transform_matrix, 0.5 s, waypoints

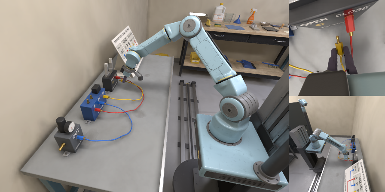R 647 -246 70, 36 -1 -93, -1 -100 0, 15. Camera 383 562 608, 12 -78 -62, -98 -18 4
matrix: 0.932 -0.015 0.361 0.647 -0.013 -1.000 -0.008 -0.246 0.361 0.003 -0.932 0.070; gripper: 0.015

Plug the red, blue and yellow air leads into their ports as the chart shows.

matrix: 0.932 -0.006 0.362 0.665 -0.005 -1.000 -0.004 -0.218 0.362 0.001 -0.932 0.068; gripper: 0.000
